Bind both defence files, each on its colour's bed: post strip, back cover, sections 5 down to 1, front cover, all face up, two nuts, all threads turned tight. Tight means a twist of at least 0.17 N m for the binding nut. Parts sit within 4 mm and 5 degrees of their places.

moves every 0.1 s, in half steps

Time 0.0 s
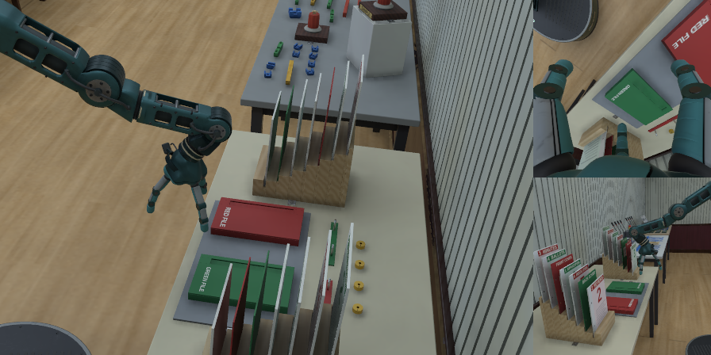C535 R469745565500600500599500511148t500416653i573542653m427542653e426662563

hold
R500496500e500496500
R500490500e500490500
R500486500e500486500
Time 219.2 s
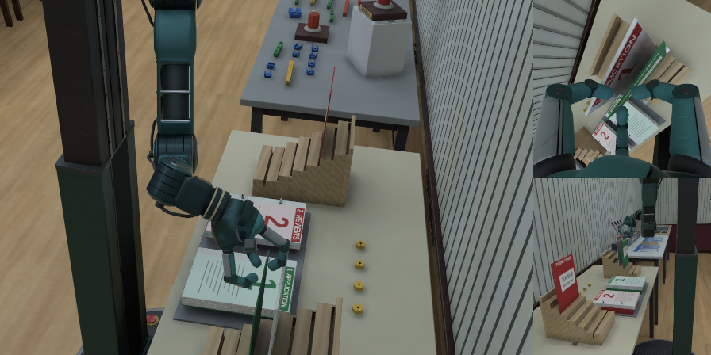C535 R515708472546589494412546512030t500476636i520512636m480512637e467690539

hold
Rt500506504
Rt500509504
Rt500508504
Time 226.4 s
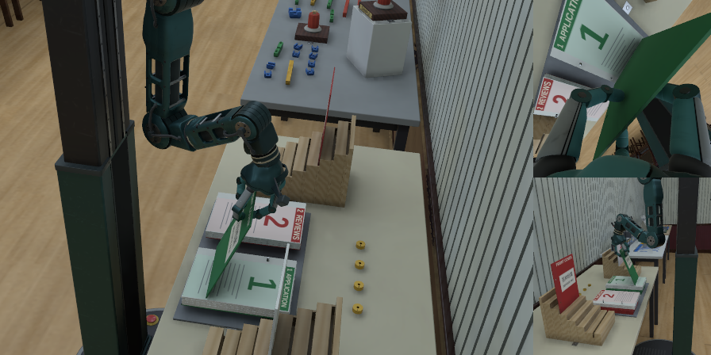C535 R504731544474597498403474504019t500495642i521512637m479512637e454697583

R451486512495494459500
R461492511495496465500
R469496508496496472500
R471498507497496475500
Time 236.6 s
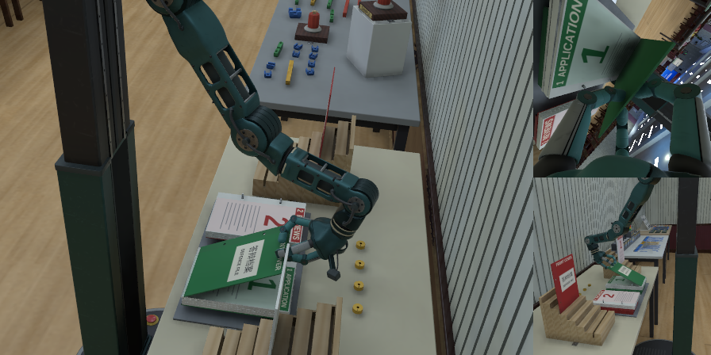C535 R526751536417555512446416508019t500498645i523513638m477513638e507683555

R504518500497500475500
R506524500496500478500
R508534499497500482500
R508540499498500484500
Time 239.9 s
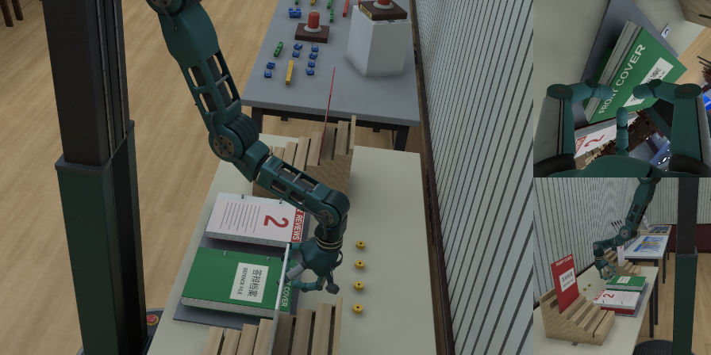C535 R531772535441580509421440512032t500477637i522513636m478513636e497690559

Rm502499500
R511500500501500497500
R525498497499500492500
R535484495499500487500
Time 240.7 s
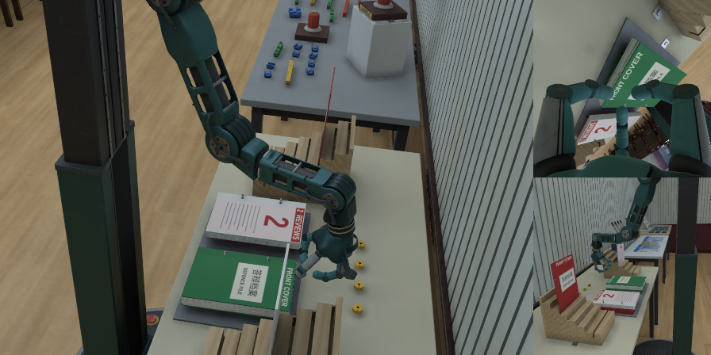C535 R542758529456590507411456512030t500477637i520512636m479512636e495690559

R521396438498498473500
R515394432499498470500
R508392426499498470500
R501394423497498469500
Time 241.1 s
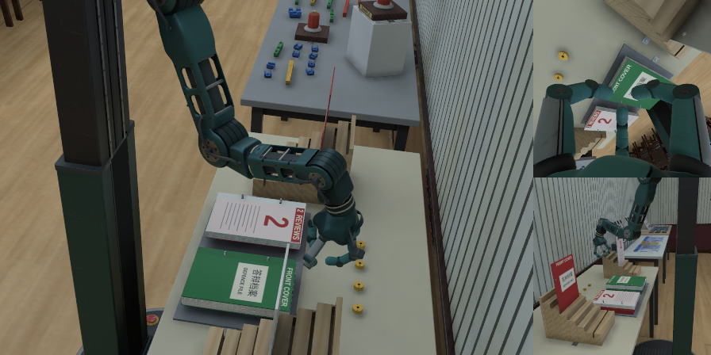C535 R545736515477597506404476512030t500477637i520512636m479512636e491691554

R495394420497498469500
R486398420496498467500
R479400418495498465500
R469406418495500465500
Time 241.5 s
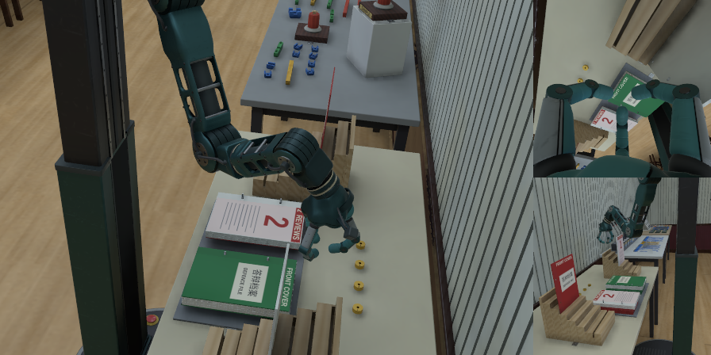C535 R543714498502600502401502511030t500477637i520512636m479512636e489689545

R460408417495502464500
R447418417494502462500
R438426415493502460500
R431452419493504460500
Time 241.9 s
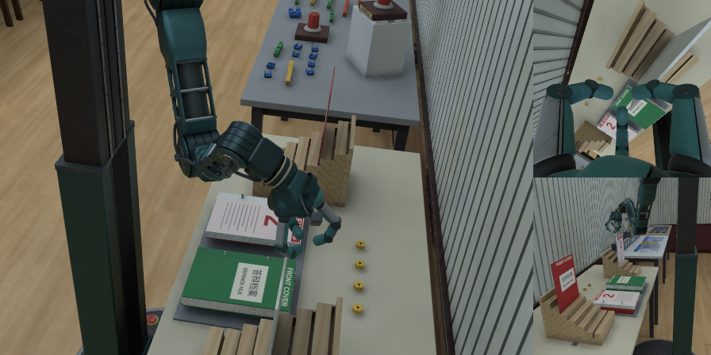C535 R532698480530595497405530511030t500477637i520512636m479512636e481686535

R429480426493504460500
R447516450496504472500
R476540477
R497538497499500498500
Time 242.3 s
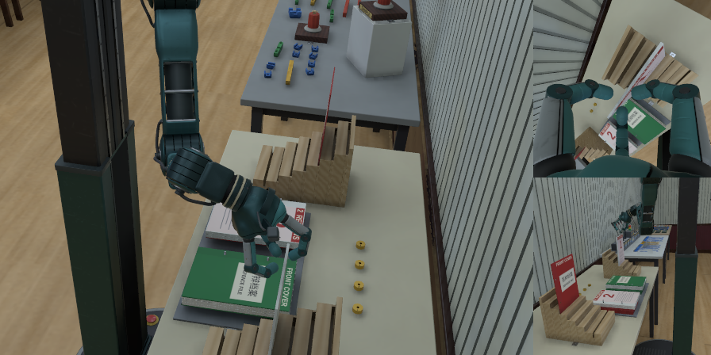C535 R523701471545589494412546513030t500477637i520512636m479512636e471687534

hold
hold
R500500500
hold
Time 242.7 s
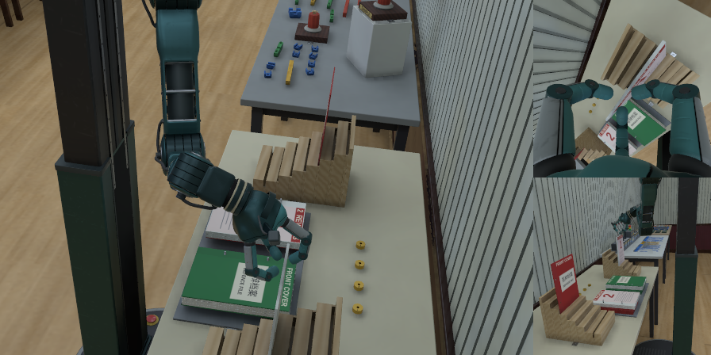C535 R524702471545589494412546512030t500477637i520512636m479512636e471688535

hold
R500516500
R500532500
R498542501499502498500
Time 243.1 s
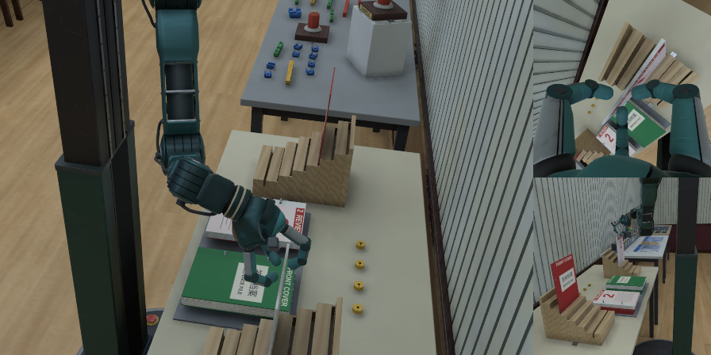C535 R524707471545589494412546512030t500477637i520512636m479512636e471688536

R496540501
R497532499
R497520499
R500510500
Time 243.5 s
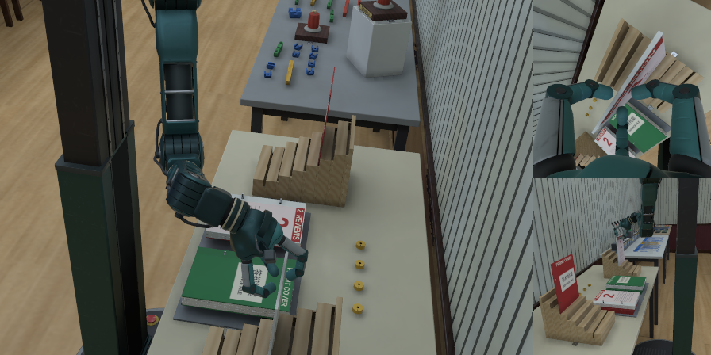C535 R523712471546589494412547513030t500477637i520512636m479512636e470689539

hold
hold
hold
Rt500505505
Rt500508508
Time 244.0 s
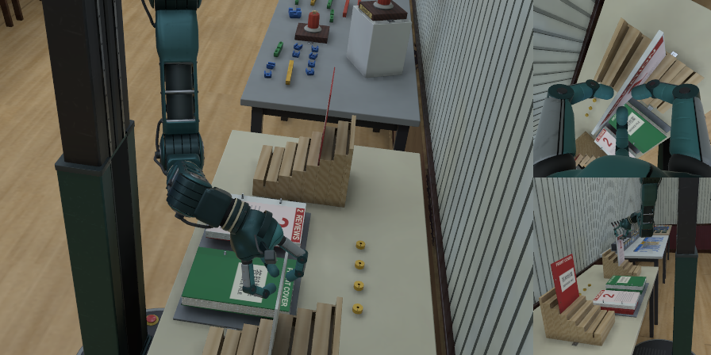C535 R523713471546589494412546513029t500479639i520512636m479512636e470690539

Rt500508507
Rt500512503
Rt500515499
Rt500516497
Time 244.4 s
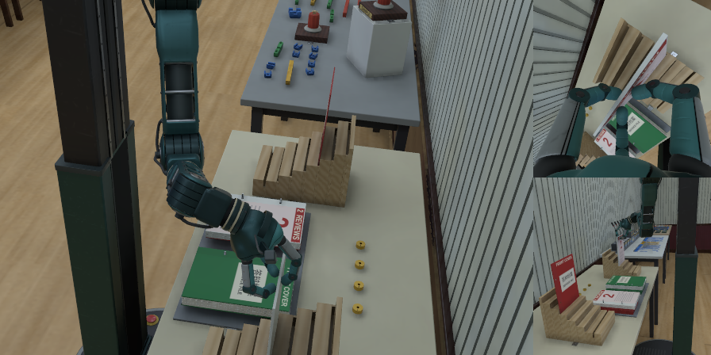C535 R523713471546589493412546513020t500492645i520512636m479512636e470690539

Rt500518494
Rt500521487
Rt500521485m501499500
Rt500520485
Ri498499500m502499500
hold
R500500500m503499500
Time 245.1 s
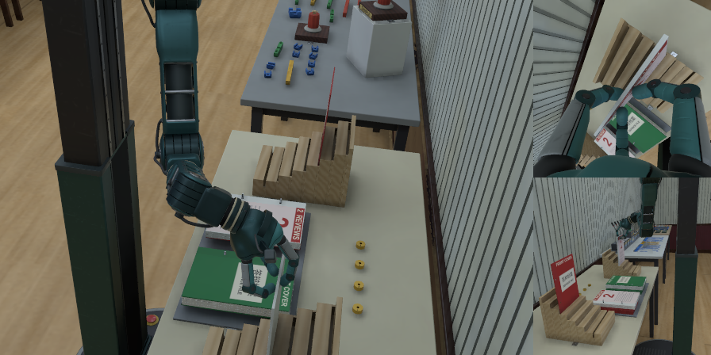C535 R523712471546589493412546513020t500495647i521512636m478513637e470689539

R503480501
R507456502
R513432499500500504500
R515420505501498513500
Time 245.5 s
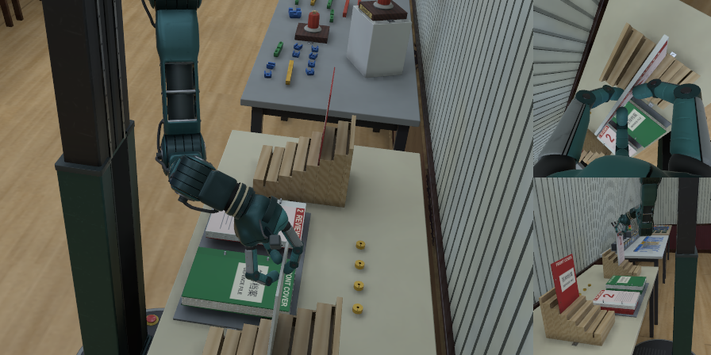C535 R525702471543590494411544513020t500496647i522513637m478513637e471688536

R514416525504498528500
R515422550507500542500
R521436582505502536500
R524454608502502523500
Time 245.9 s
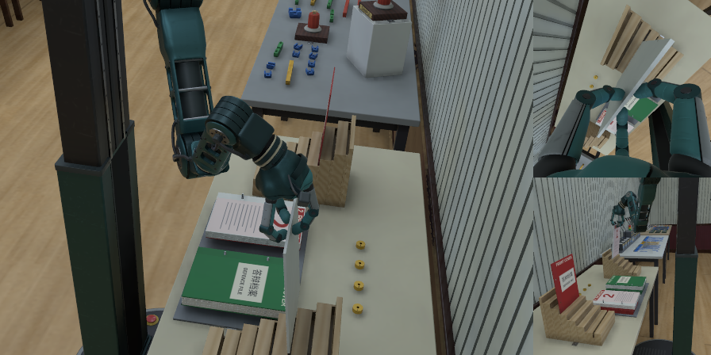C535 R528688484521598497403521514020t500496646i522513638m478513638e481683530

R521478627502500510500
R516494631
R512504632503500501500
R518506630502498499500
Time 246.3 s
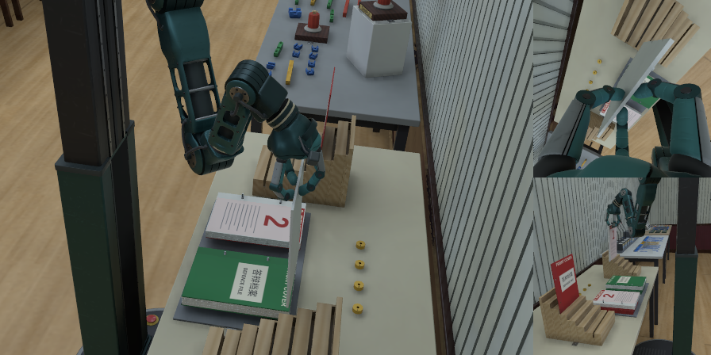C535 R531687511518598497403518514020t500496646i522513638m478513638e484688542

R531516625497484503500
R547528617492466507500
R560538606487450511500
R566544595483438513500
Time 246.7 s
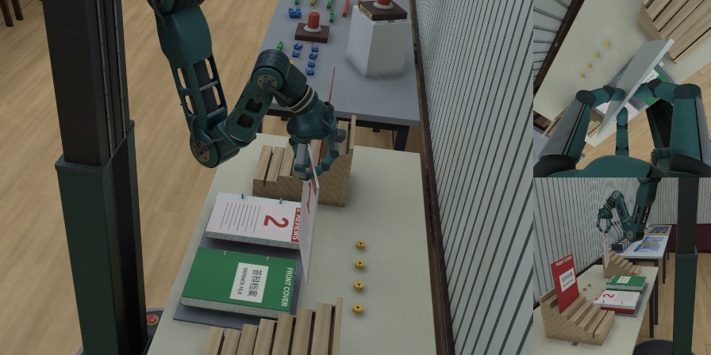C535 R541693535513599493402512487020t500496646i522513638m478513638e486693556

R566550584480430516500
R565552576479428517500
R563554570477428517500
R560556567477428517500
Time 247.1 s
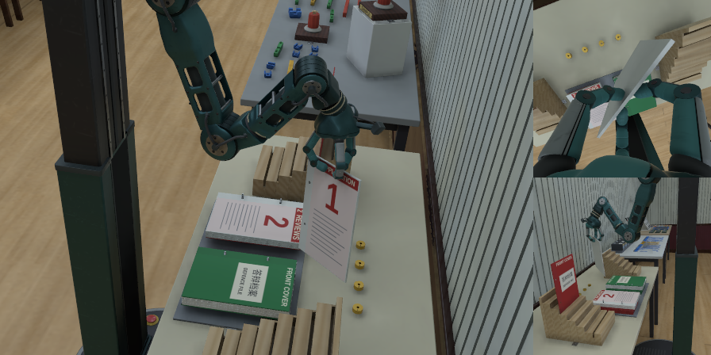C535 R554704550506598482421493439020t500496646i522513638m478513638e491693565

R554556563474428516500
R547558557473426514500
R538558554473426513500
R530556551474426510500
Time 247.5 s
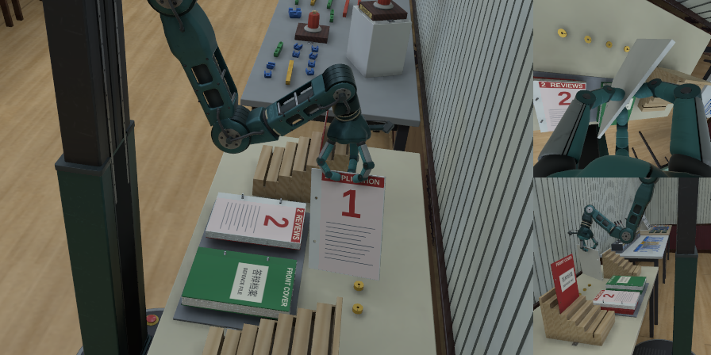C535 R564717562509594466464471411020t500496646i523513638m478513638e496692571

R522550545472426504500
R515544539472426500500
R508538531475424497500
R505532524477424496500
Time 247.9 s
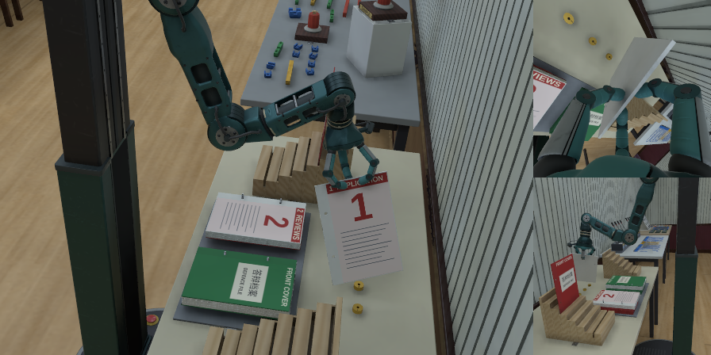C535 R567726569530586459514454413020t500496646i523513638m478513638e492693576

R498528518480424493500
R497522514484430491500
R497512508491454493500
hold
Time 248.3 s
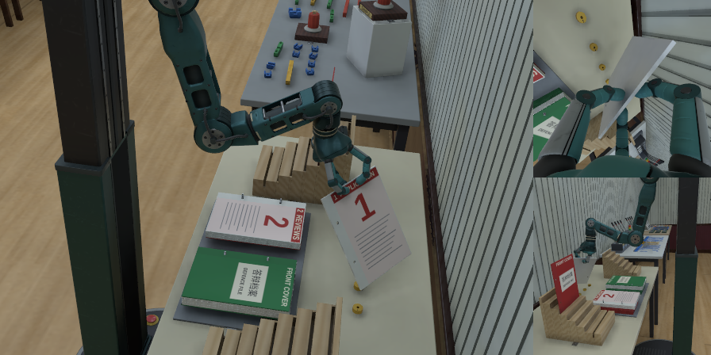C535 R567730572550581467544444430021t500496646i523513638m478513638e485695576

hold
hold
R497506499496470495500
R493514498493440492500
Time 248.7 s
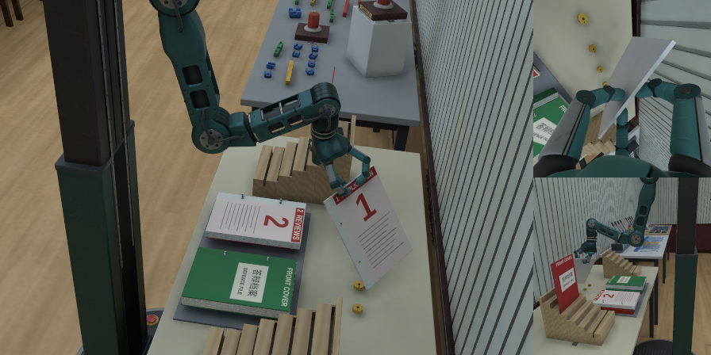C535 R567731572555579474553442438021t500496646i523513638m478513638e483696576

R485518495492428490500
R486514492492428490500
R488512492493428488500
R493510492498428488500
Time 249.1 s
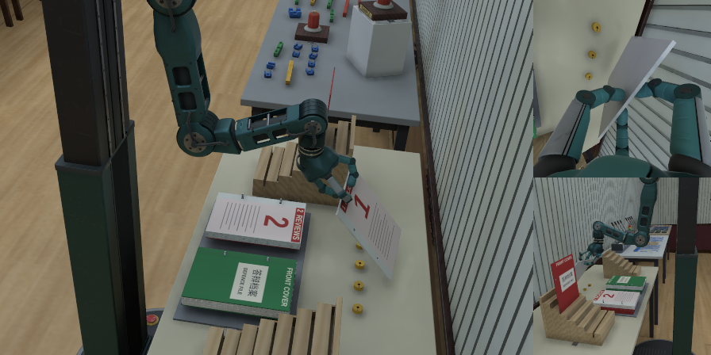C535 R565733571568574503572435474021t500496646i523513638m478513638e476697574

R491510493499428487500
R489508494499428487500
R488508492499428487500
R488506492502428489500
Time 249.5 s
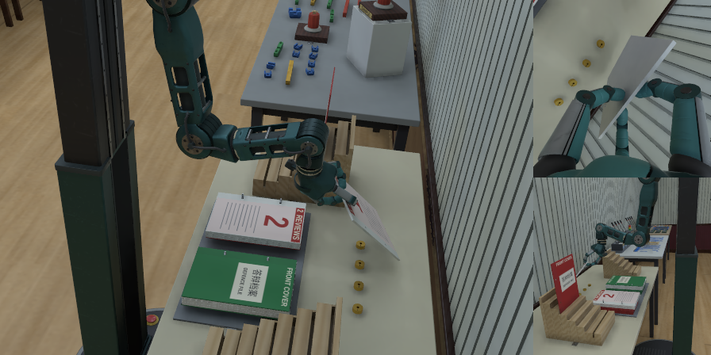C535 R563735570563568538570429511021t500496646i523513638m478513638e477697571

R490504491504428488500
R491502493506426487500
R490500495506424487500
R489498498506422487500
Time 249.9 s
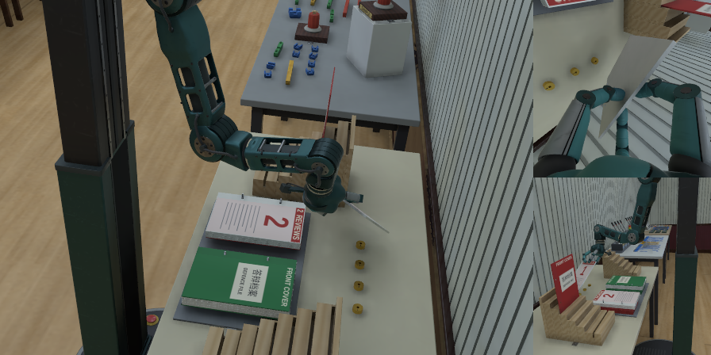C535 R560736570539561569549423541021t500496646i523513638m478513638e485695565

R488494502506422489500
R487492505509422490500
R485490510510422492500
R484488515508422493500
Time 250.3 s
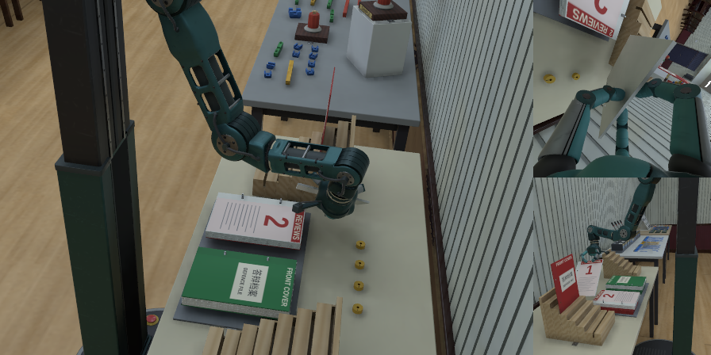C535 R556734572498554584516417554021t500496646i523513638m477513638e498689560

R483488522508420493500
R478490528509420495500
R476492537509420496500
R474494544509422496500
